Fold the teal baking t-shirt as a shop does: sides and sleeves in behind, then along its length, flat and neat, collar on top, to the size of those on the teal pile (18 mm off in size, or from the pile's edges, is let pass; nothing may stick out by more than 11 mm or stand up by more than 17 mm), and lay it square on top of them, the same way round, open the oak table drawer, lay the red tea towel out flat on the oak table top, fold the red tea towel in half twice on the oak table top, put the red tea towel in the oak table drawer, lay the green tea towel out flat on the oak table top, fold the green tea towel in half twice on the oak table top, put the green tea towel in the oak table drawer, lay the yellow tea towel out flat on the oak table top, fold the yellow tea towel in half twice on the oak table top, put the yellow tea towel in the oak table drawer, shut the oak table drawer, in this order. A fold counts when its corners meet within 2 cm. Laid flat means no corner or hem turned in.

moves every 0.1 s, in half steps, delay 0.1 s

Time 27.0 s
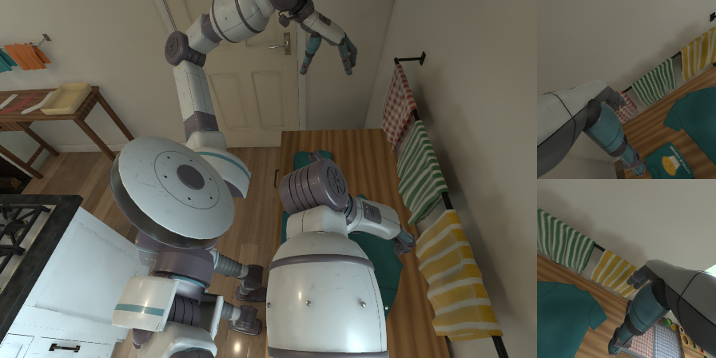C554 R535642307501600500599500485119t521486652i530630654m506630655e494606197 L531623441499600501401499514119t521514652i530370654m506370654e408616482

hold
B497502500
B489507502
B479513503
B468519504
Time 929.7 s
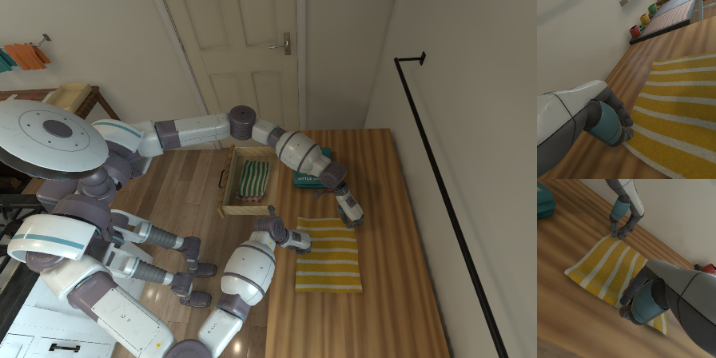C554 R496764349487599501599513491000t522546653i530566655m506567655e427686248 L553768376501600499433501575000t521454653i530434655m506434655e448689462

R496502502t500504500 Lt500496500
Rt500504499i500496499m500498500 Lt500496499i500503499m500501500
Rt501510496i500492497m500496498 Lt501492497i500506498m500503499
Rt501509497 Lt501487495i500510496m500504498
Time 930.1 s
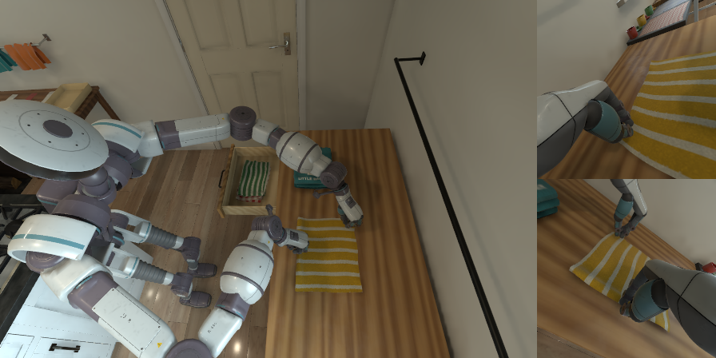C554 R494765350486599501599514491000t522550653i530565655m506564654e427686248 L552768376501600499435501576000t521451654i530435655m506436654e448689462

Rt500502499i500497499m500500499 Lt502482493i499512495m500505497
R500504500m500501500 Lt501489496i499508496m500502498
R503510499i499498499m500501501 Lt501497499i499503498m500499500
R506516499 Lt501500499i501501499m500498501
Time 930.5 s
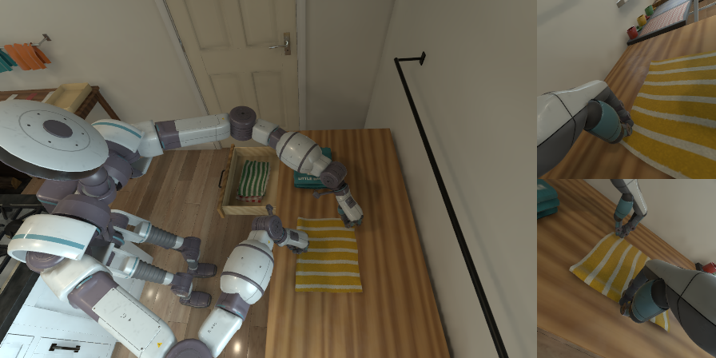C554 R494765350486599501599514491000t521550653i530564655m506563653e427686248 L552768376501600499435501576000t521448652i530436655m506439653e448689462

R506518499i500498499
R504518500
R504518500 Lt500499500i500502500
R503516499
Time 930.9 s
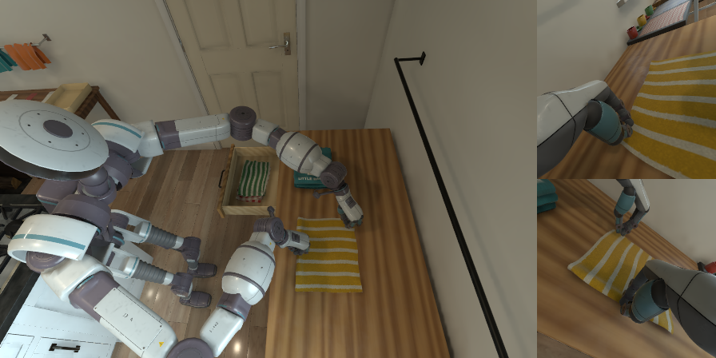C554 R496769350486599501599514491000t521550653i530565655m506563654e427689249 L552768376501600499435501576000t521450652i531435654m506437654e448689462

Rt501504499i499495499m500498500
Rt502512496i499490497m500496498
Rt502518494i499486495m500494497
hold
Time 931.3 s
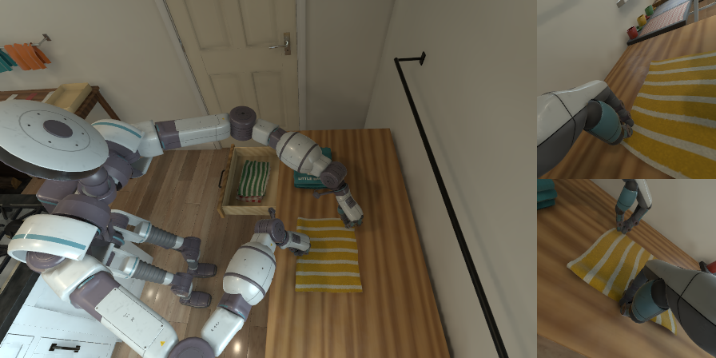C554 R496770349486599501599514491000t521550653i530564655m506562654e427690249 L552768376501600499435501576000t521451652i531436655m506437654e448689462

Rt503517494 Li499502499
R500504500 Lt501497500i499503499
R499508502t503517494
R499510502
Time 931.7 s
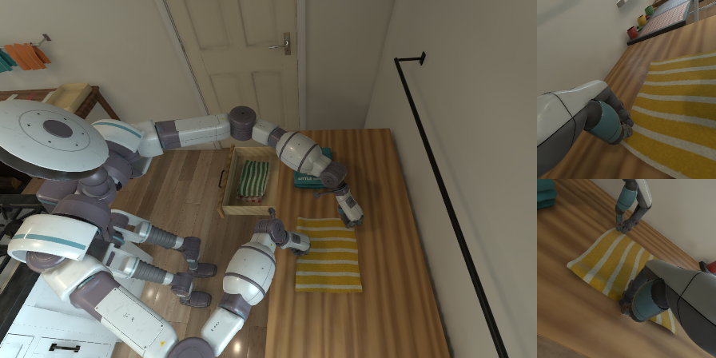C554 R496771350486599501599514491000t521552653i531563655m505561653e427690249 L552768376501600499435501576000t521450653i530436655m506437654e448689462

R497510501
Rm501496498
hold
R500508500
hold
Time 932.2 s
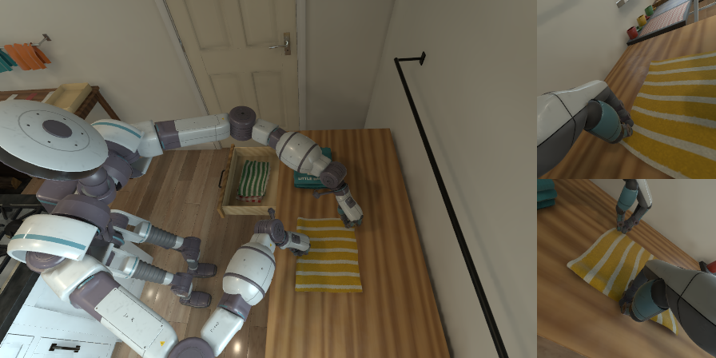C554 R496771350487599501599513491000t521552653i531563655m506561653e427690249 L552768376501600499435501576000t521450653i530436655m506437654e448689462

Lt501498499i500502499
R497510501
hold
R497508501
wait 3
R500480500500500500500
R499464497499500497500
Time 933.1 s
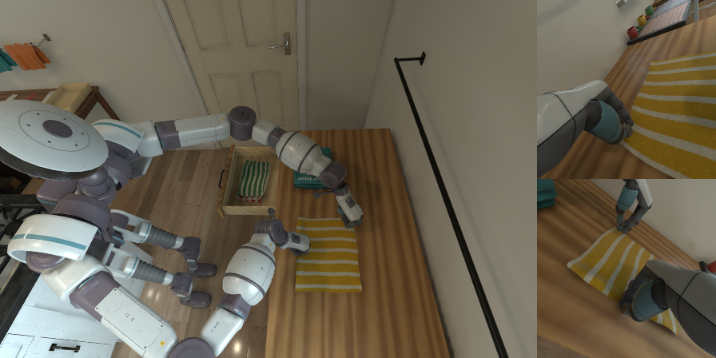C554 R496771350487599501599513491000t521552653i531563655m506561653e427690249 L552768376501600499435501576000t521450653i530435655m506437654e448689462

R503464488499512494500
R502482475497524493500
R504492460497530493500e495496492
R505496451497532493500t502508497i499495497m500501500e491496487
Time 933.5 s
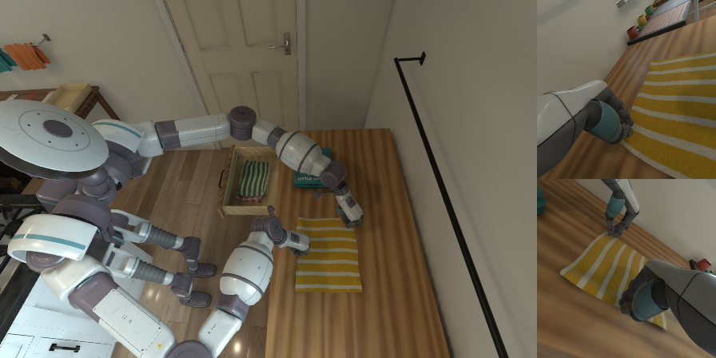C554 R496765347491600501598510482000t521552653i531563655m506561653e426689247 L552768376501600499435501576000t521450653i530435655m506437654e448689462

R507496445497534493500t501504498i499498498m500502500e490500486
R506500447496534495500t500500499i500500499m500502501e492504490
R506502449498534496500e494506494
R507502452497534498500e497506498
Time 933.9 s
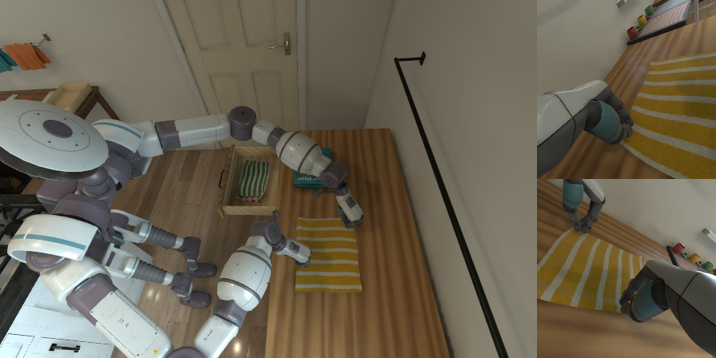C554 R498764336496600502591505458000t521552652i530565654m506563654e424689244 L552768376501600499435501576000t521450653i530435655m506437654e448689462

R508506455495534497500e499508502
R507508457495534497500e501508506
R506510461497530498500
R506510466497526498500
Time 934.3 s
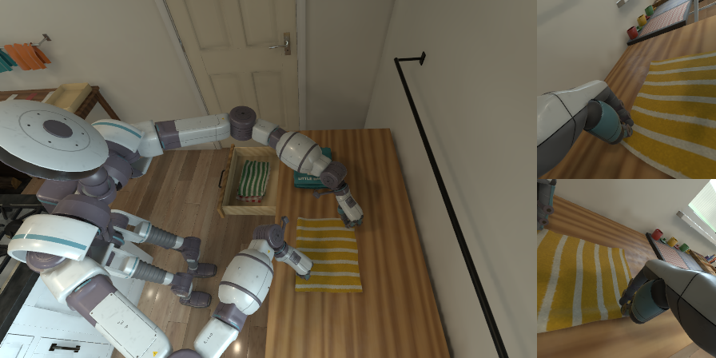C554 R499765324499600501575501434000t520551652i531565654m506563654e423691243 L552768376501600499435501576000t521450653i530435655m506437654e448689462

R503510473497520498500
R504506483497514498500t501502500
R503502492
Ri499498500
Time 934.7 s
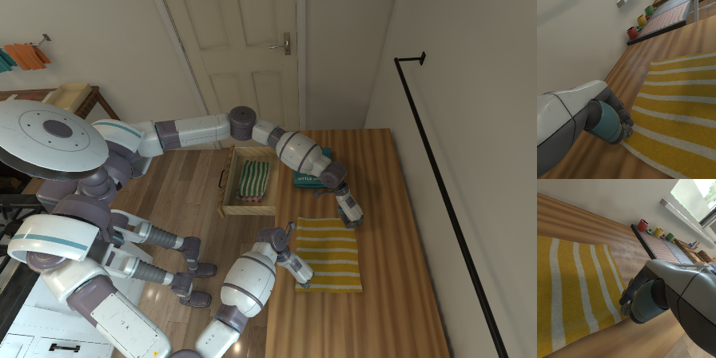C554 R500767319500600499566499425000t521551652i531565654m506563654e422692244 L552768376501600499435501576000t521450653i530435655m506437654e448689462

hold
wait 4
R501500498
hold
hold
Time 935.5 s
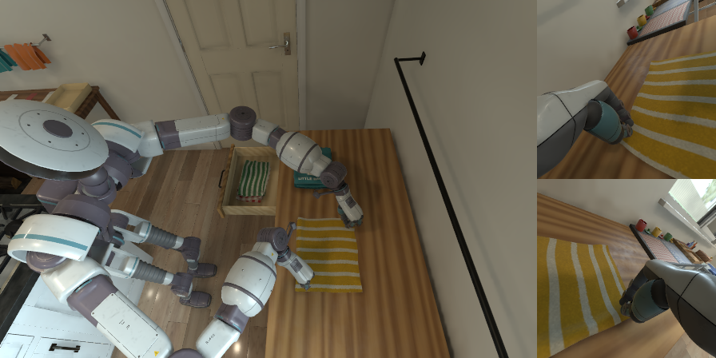C554 R500767319500600499566499425000t521551653i530565655m506563654e422692244 L552768376501600499435501576000t521450653i530435655m506437654e448689462

hold
R500506500 L501508498
R500512500 L501514498
R500514500502502501500 L501518498i500503499
R500512500 L502516501
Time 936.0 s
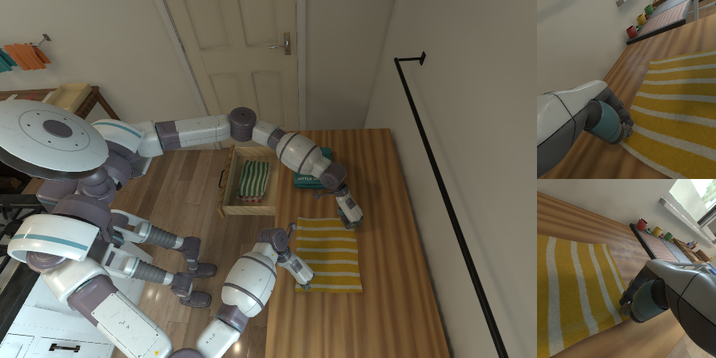C554 R500768319500600499566499425000t520551653i530565655m506563654e422693244 L552770376501600499435501576000t521450653i530435655m506437654e448690462

R500512500i500496499m500498500 L500518500
R499512502t501508497i500492497m500496498 L500516500
Rt503516495i499487495m500494497 L500510500i500502499
R500502500t503518494i499486495m500494497
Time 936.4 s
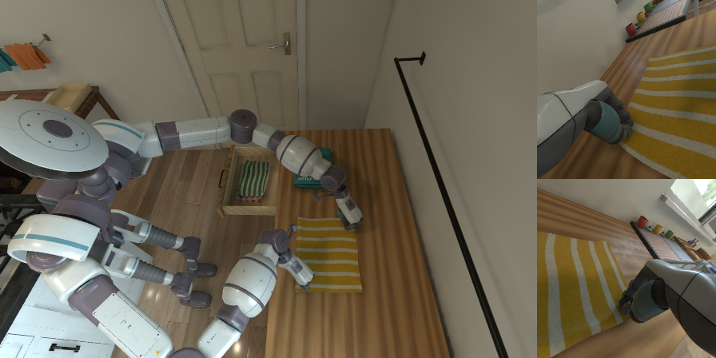C554 R500771319500600500565500424000t520552652i530563655m506561654e422695244 L553774376501600499435501576000t521450653i530436654m506437654e448692461

hold
Rm501495498 Lt502491498i499509498m500504499
Rt503517494 Lt502485495i499513496m501506498
Lt503483494i499515495
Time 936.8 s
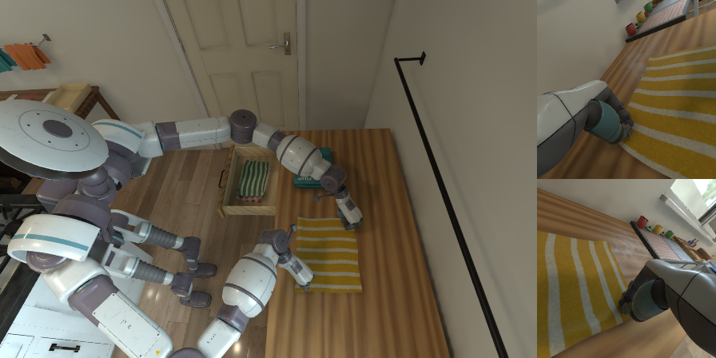C554 R500771319500600500565500424000t520552653i531562655m506561654e422695244 L553774376501600499435501576000t521449653i530437655m506439654e448692461

Ri498487494 L501500498m500505498
Rm500495497 Lt503483494
hold
Lt501497499i498500499m500497500
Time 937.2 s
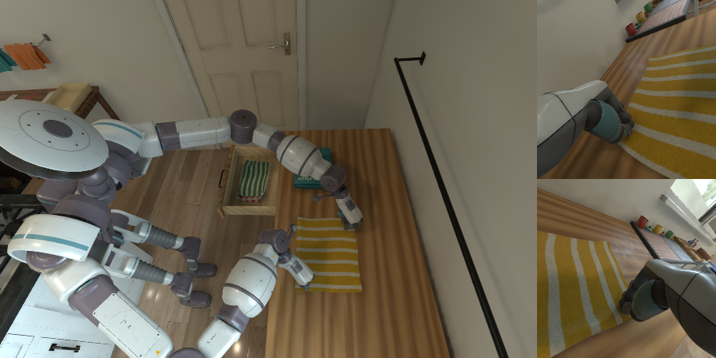C554 R500771319500600500565500424000t520552653i530563655m506560654e422695244 L553774376501600499435501576000t521449653i531438655m505440653e448692460

Lt501500500i499498500m500496501
Lt500501500i499498500
Lt501494498i500508498m501503500
R500502500 L500502500t502486495i499513496m501506498
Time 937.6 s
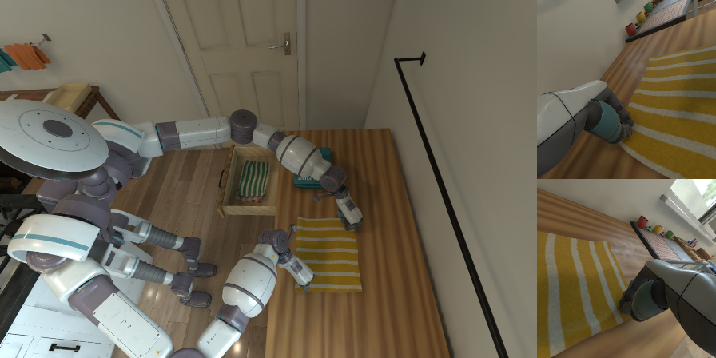C554 R500771319500600500565500424000t519552653i530563655m505560654e422695244 L553774376501600499435501576000t520450653i531436655m506437654e448692460

L500504500t503482493i499515494m501507497
Lt503482493i498514494m500506497
L500504500
hold
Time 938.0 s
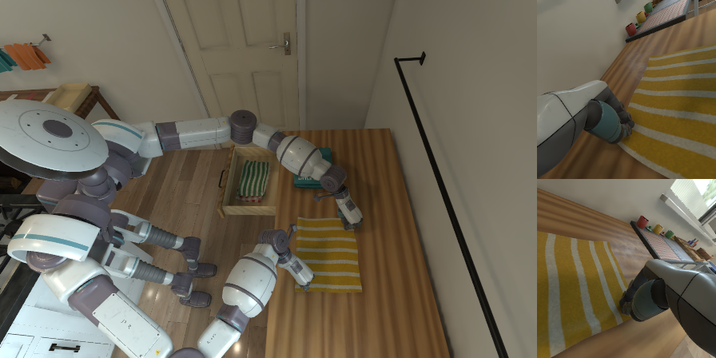C554 R500771319500600500565500424000t519552653i530563655m505560654e422695244 L553774376501600499435502576000t520448652i531439655m506440654e448692460

R500504500 L500504500t504483494
hold
R501502498500498500500 L499504502500498500500
R503502495500494500500m501495498 L493504507500494500500
R508502491500488500500 L485504512502488501500
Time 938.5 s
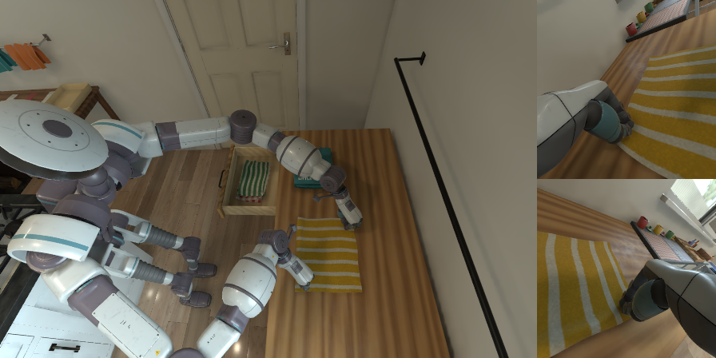C554 R500771319500600500566500425000t519552653i530563655m505560653e422695244 L552774376501600499434502575000t519448652i530438655m505440653e448692460

R514502485500482500500 L476504518502482501500
R519502481500478500500 L467504522500476500500
R522502481500472500500 L460506524500472500500
R524502482500470500500 L455506526500470500500
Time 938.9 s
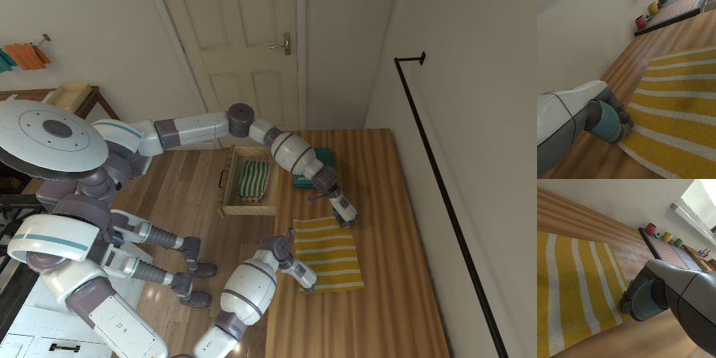C554 R504771316500600499576499435000t519552653i530563655m506560654e420693241 L546774379501600499423502564000t519448652i530438655m505440653e445689468

R525502483501470498500 L453506525502470501500
R528502482503470499500 L453506522502470501500
R529502485503470499500 L452506519500470500500
R531502489501470498500 L451506516499470502500
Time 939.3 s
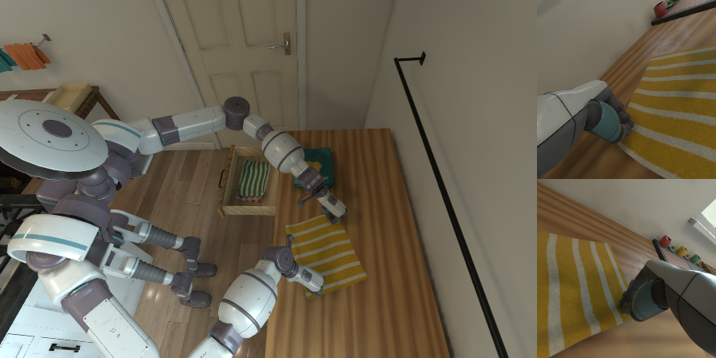C554 R509771312500600499589500454000t520552653i530563655m506560654e416691236 L536774384502600499411502546000t519448652i530438655m505440653e440688478

R531502492501470498500 L451508514501470503500
R528502494501472498500 L456508510502472501500
R517502496 L474506507502484501500
R507502497 L492506502
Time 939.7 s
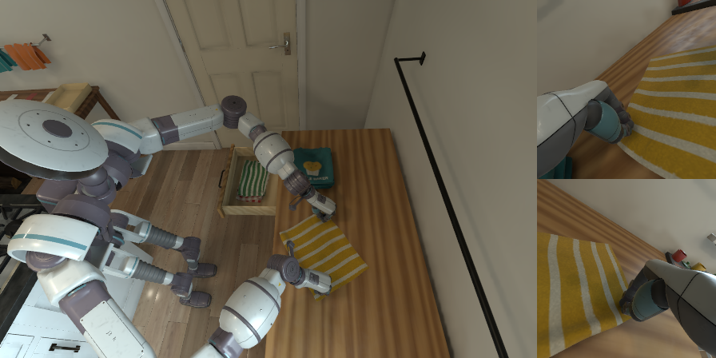C554 R514771311500600499596499473000t520552653i530563655m506560654e414690233 L527774386502600499404502527000t519448652i530438655m505440653e436691484

hold
hold
R503502499500496500500 L496506502502498501500
R514502500500486500500 L478506505502488501500
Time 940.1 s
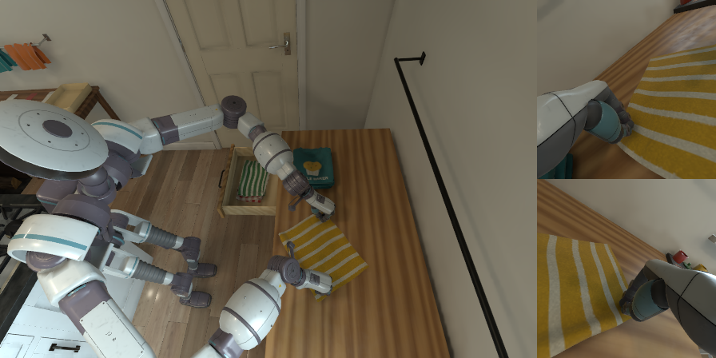C554 R515771311501600500596499474000t520552653i530563655m506560654e414690233 L527774386501600499403502526000t519448652i530438655m505440653e435691485

R527502498500476500500 L457506508502476501500
R533502500500470500500 L447506509502470501500
R531502503503470499500 L447506504502468501500
R530502505503470499500 L449506498501470503500
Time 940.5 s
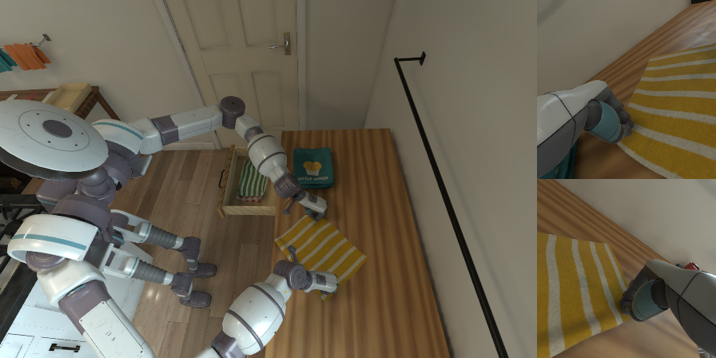C554 R521771311501600500600499495000t520552653i530563655m506560654e415688233 L517774388501600500400501506000t519448652i530438655m505440653e433694487

R532502506501470498500 L448506495501470503500
R531502511501470498500 L448506495502470501500
R530502512502470501500 L448506493502470501500
R529502514502470501500 L450506489502470501500
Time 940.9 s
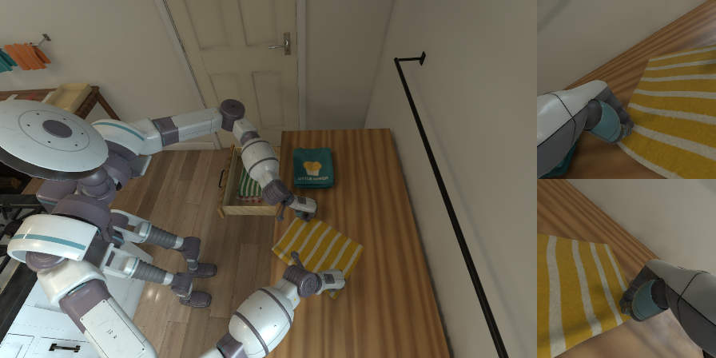C554 R527771312501600500599499515000t520552653i530563655m506560654e416687234 L507774387501600500401501486000t519448652i530438655m505440653e432697487

R530502517501470498500 L451506487502468501500
R529502518501470498500 L452506486503468502500
R528502520501470498500 L453506481502470504500
R526502522500470500500 L454506480501470503500
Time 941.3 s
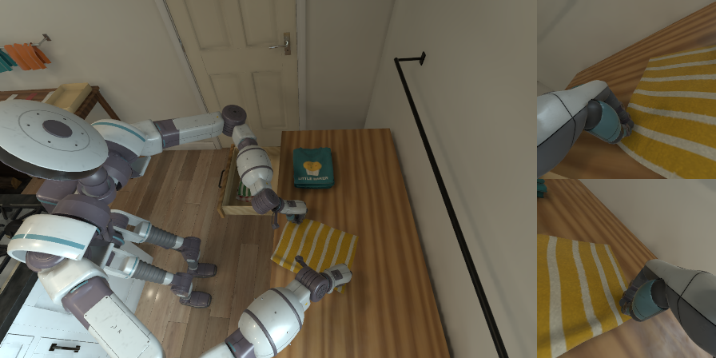C554 R533771316501600500593499537000t520552653i530563655m506560654e420686238 L497773384501600500407501464000t519448652i530438655m505440653e433702483

R524502525502470501500 L455506481502470501500
R523502524503472499500 L459506478503472502500
R519502522501476498500 L464506479503476502500
R512502518500482500500 L473506483502480501500
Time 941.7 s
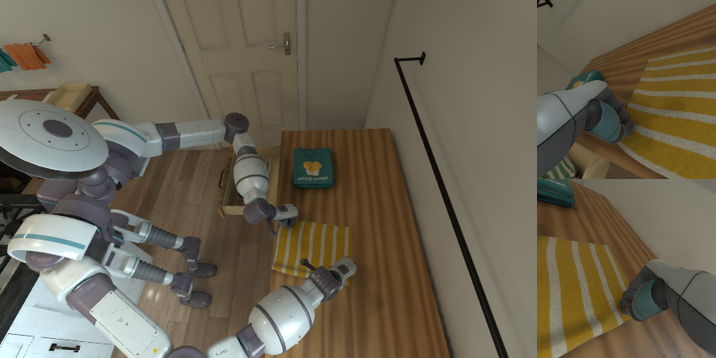C554 R538771321501600501583499556000t520552653i530563655m506560654e424688244 L488773380501600500417501445000t519448652i530438655m505440653e435708476

R509504515500486500500 L480506487501486503500
L490506494501492503500
L497506498
L498506499
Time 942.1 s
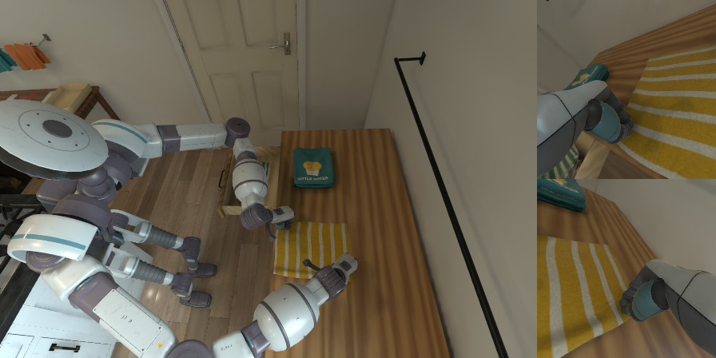C554 R539771324501600501578499563000t519552653i530563655m506560654e426690248 L485773378501600501422501437000t519448652i530438655m505440654e435711471

hold
R500502500 L498504499
R500494500 L498498499502502501500
R500486500501502498500 L498492499502504501500
R498474499501504498500 L498482499501506498500
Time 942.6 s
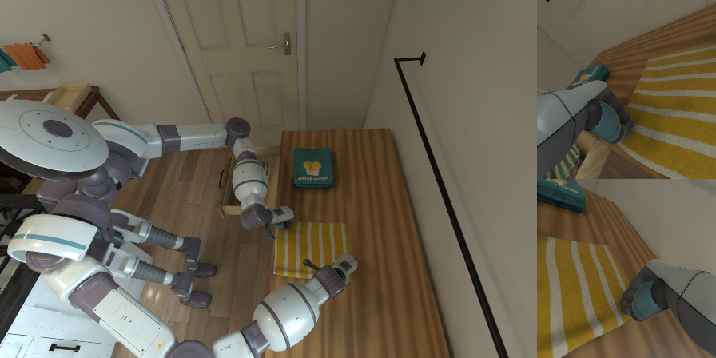C554 R539770324501600501578499562000t520552653i530563655m506560654e426689248 L485773378501600501421502438000t519448652i530438655m505440654e436711471

R494468498502506497500 L497476498502506497500
R489470498503508495500t503512496i500491497m500499499 L497478498503512495500t504488496i499508497m501501499e506480506
R482480498504510493500t502505499i500497499m500502500 L494484498504516493500t503496499i500502499m500497500
R470484502505514492500t502495501i500507501m500508501 L494488501504520491500t502505501i500490501m500491501
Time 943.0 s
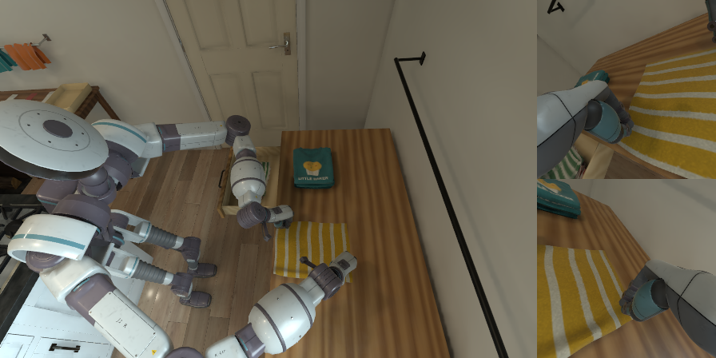C554 R538764324504600503581495558000t520553653i530563655m506561654e424687244 L484769378504600503417505444000t519448652i530438655m506439654e436709472

R456484505505516489500t501498500i499502499m500504500e467488455 L493490500505524489500t502502501i500494501m500495501
R441484507506518487500t501495500i500504499m500506500e459496450 L490492501506526487500t502505501i500493501m500494501
R431486508508518488500t501499500i500500499m500501500e451512450 L489492502507526485500i500500499m500498500
R424492508506516490500t501496500i500504500m500504500 L489494502506526487500t500505500i500497499m500495500
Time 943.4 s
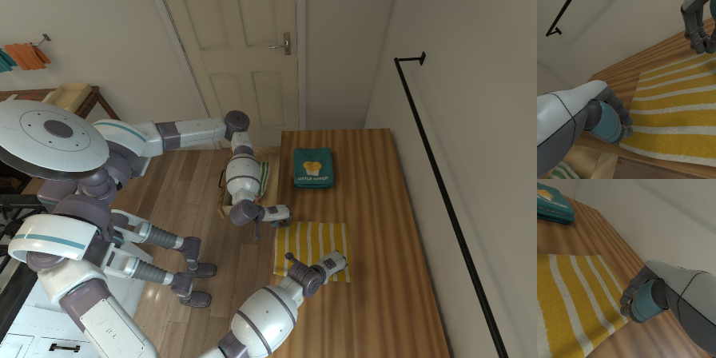C554 R526760325515599506588484546000t521549653i530568654m506568654e414686232 L482766378515599506409516463001t521452653i530430656m506431655e435704478

R421494511506516490500i500502500 L487496501504526486500t500501500i500500499m500499500
R421496511508518488500t500494500i500505500m500506500 L488498504504526486500t500503500i500496500m500497500
R422498510506518487500t500498500i500502500m500502500 L488500504504526486500i500499500e485484531
R422504510505518489500t500495500i500505500m500504500 L487502506503526488500t500505500i500495500m500495500e482484531
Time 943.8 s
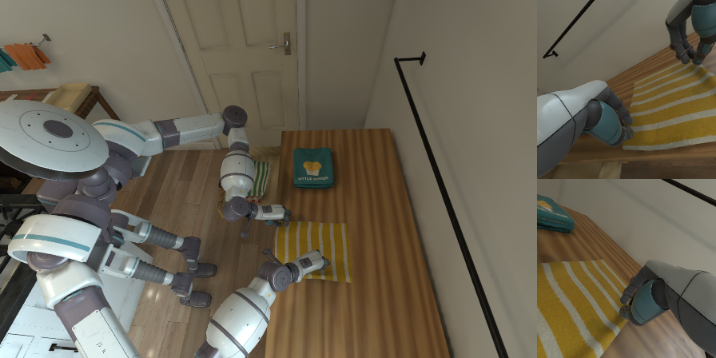C554 R512759327523597508590475535006t521545653i530571654m506572654e405693225 L481765379525597506406526479006t521455653i530428655m506429655e433703483

R422508510503518488500t500498500i500502500m500502500 L485504505500524488500t500502500i500499500m500499500e478488538
R421512508501520487500t500495500i500505500m500505500 L486508507498524489500t500504500i500496500m500496500e473490542
R418514509501520487500t500498500i500502500m500502500e459546490 L484508506498526489500t500501500i500499500m500499500
R414518509501520487500t500495500i500505500m500505500e459546493 L483510508499526487500t500505500i500495500m500495500
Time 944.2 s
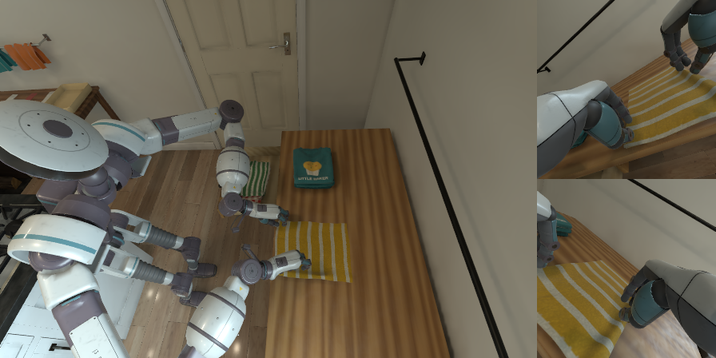C554 R495760329534594507591465521014t521541653i530575654m506576654e394703221 L478766379534594501406534497014t521459653i530425655m506425654e429700490

R412522508501520487500t500498500i500502500m500502500e461550498 L481512507499524487500t501501500i500499500m500499500
R418522509502518489500t500495500i500505500m500505500e465548503 L483514508499522490500t501504500i500496500m500496500
R428522508501516491500t500498500i500502500m500502500e471544505 L485512509498520492500t500501500i500499500m500499500
R446520506500512493500t500495500i500505500m500505500e480534506 L488510507498516492500t500505500i500495500m500495500
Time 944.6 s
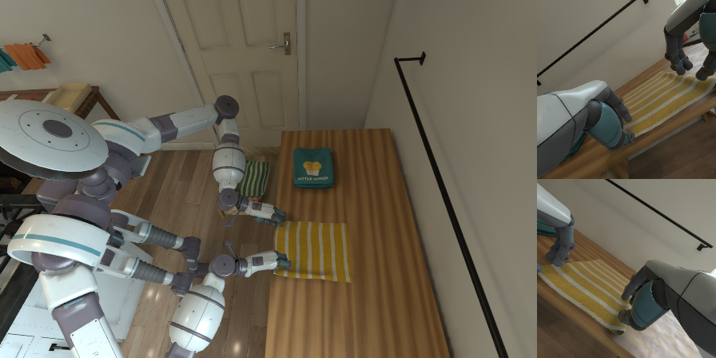C554 R476763331545589504589455506024t521536653i530580654m505580654e384714220 L474768381542590493411543515021t521462653i530421655m505421655e421698500

R462518504498508496500t500493500i500507500m500507500 L491510503499510494500t500507500i500493500m500493500
R480510501498504499500t500491500i500509500m500509500 L496504502t500510500i500490500m500490500
Lt500509500i500491500m500491500
hold
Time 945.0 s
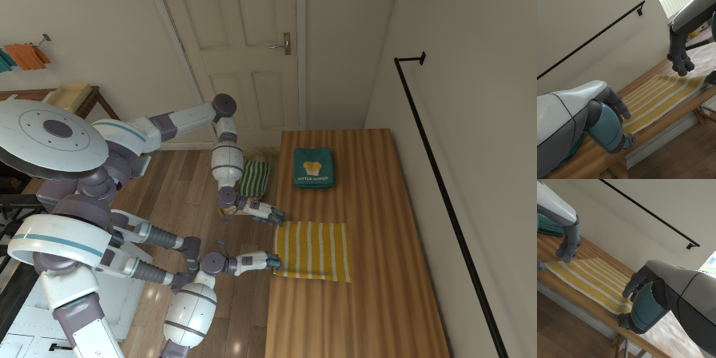C554 R471765331547588502588453503039t521529653i530588654m505588654e382718220 L473769381544589491413545519037t521470653i530413655m505413655e419698502

hold
R501506503 L502504501
R502508504t501498500i500501500m500501500 L502506501t500501500
R502512504499500502500 L502510501501500503500t500501500
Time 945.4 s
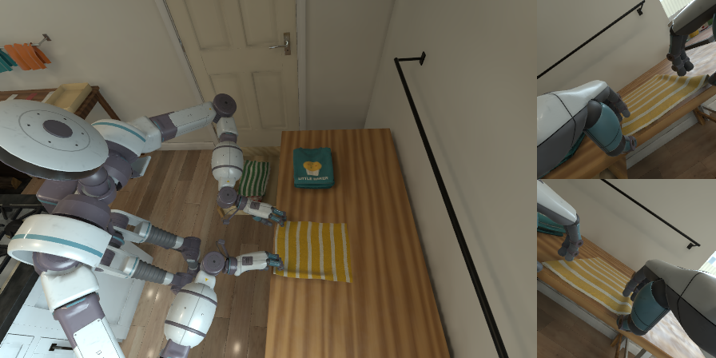C554 R471766332547588502588453503043t521527653i530590654m505590654e382718221 L473770381544589491413545519045t521474653i530409655m505409655e418698502

R502516504 L502512501t500502500i500499500m500499500
R502518504501500503500 L502512501
R501518503501500503500 L502512501
R500516500 L502514501501500503500
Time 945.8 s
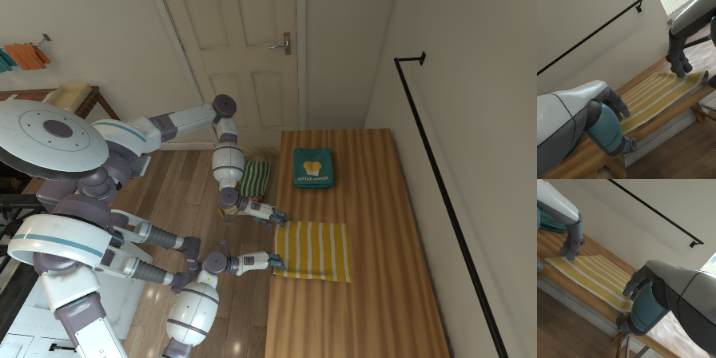C554 R471769332545589502589455503045t522525653i530591654m505591654e382720222 L473772382543590491412544519047t521476653i530408655m505408655e418699502

R499516497 L502514501
R500516496 L502514501
R500516496 L500514500
R499514494e499498497 L499512502
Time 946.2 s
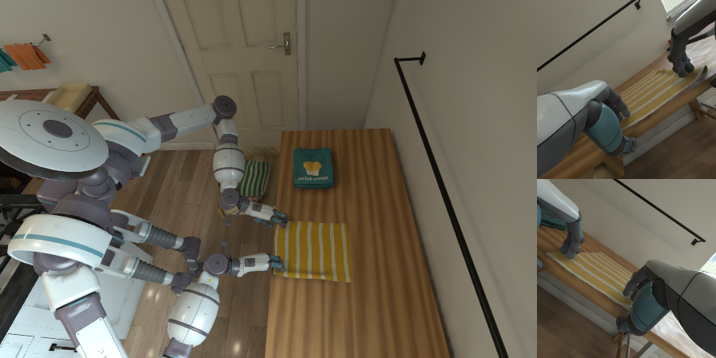C554 R471773332545589502589455503045t522525653i530591654m505591654e382721222 L473775382542590491412543519048t521476653i530408655m505408655e418700501

R499512494 L499510502
R499508494 L500508500e502498501
R499506494 L500506500e504496498
hold
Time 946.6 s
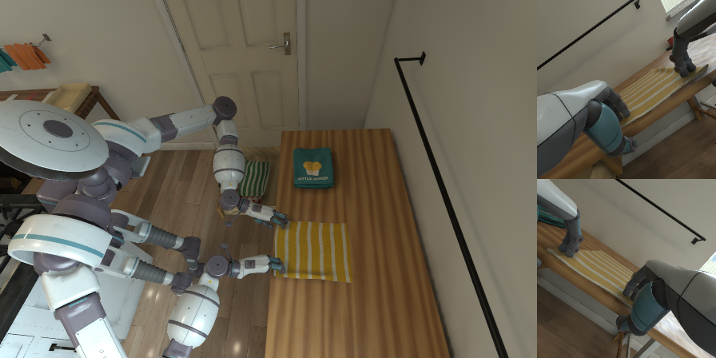C554 R471775331545589502589455503045t522525653i530591654m505591654e381721222 L473777382542590491412543519048t521476653i530408655m505408654e418701501

R501504498 L500504500500500500500
Lm501501500
hold
hold
R497504501499500497500t500501500i500499500m500498500 L498504499498500499500t500498500i500502500m500503500
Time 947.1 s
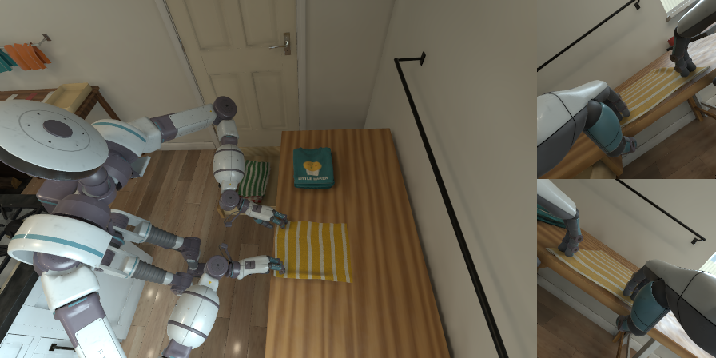C554 R471775330545589502589455503045t522525653i530591654m506591654e381721222 L473777382543590491412544519048t521476653i530408655m506407654e418701501

R494504501502500494500t500503500m500499500 L496504500499500494500t501496500m500501500
R493504500500500493500t500501500i500500501 L493504500498500492500t500499500
R493502500500500493500t500503500i500497500m500495500 L493504500498500492500t500497500i500504500m500505500
R494502501501500491500t500503500i500495500 L492504502498500492500t500497500i500505500
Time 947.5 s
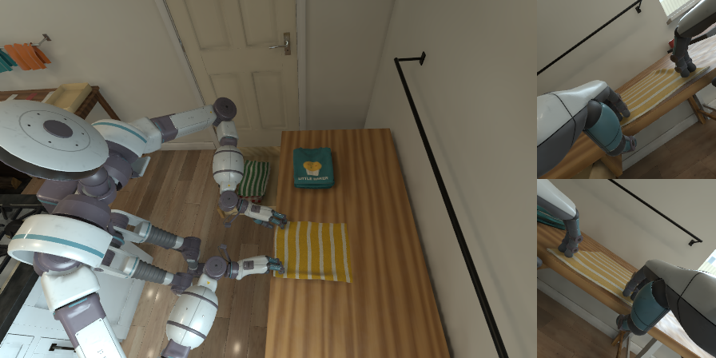C554 R470775330549587501587451503044t522527653i530591655m505592654e379722221 L472777382547588490414548519045t521474653i530409655m506407654e417704501

R494502501502500489500i500494500m500495500 L492504502497500491500t500496500i500505500m500505500
R493504500500500488500t500503500m500495500 L493504500498500489500t500496500i500504500m500506500
R493504500500502488500i500496500m500495500 L494504501498500489500t500497500i500505500
R494504501500502488500t499503501m500495500 L493504500498500489500t500497500m500506500
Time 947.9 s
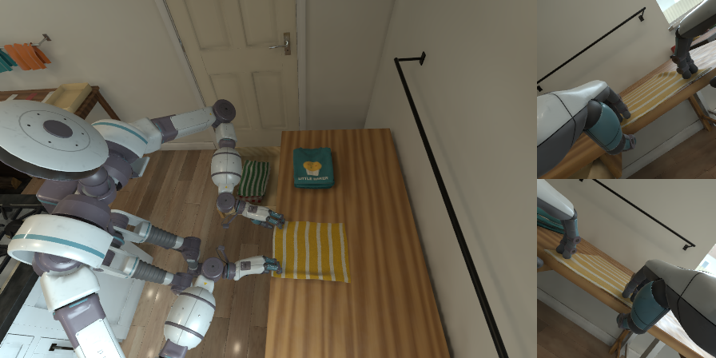C554 R469775331555583502583445503036t522530653i530586655m505587655e376724221 L471777382553584489418554518038t521470653i530413655m506411655e415706501

R493504503501500487500i500496500m500495500 L492506502497500486500i500504499m500502499
R493504500500500486500t500504501 L492506502497500486500t499500500m500502499e495514497
R491504499500500486500t500504499i500496499m500497499 L493504500497500486500t500497500i500505499m500505499
R493506500501500484500t501510497i500492498m501494498e491512503 L494504501496500483500t500496500i500505500m500505500
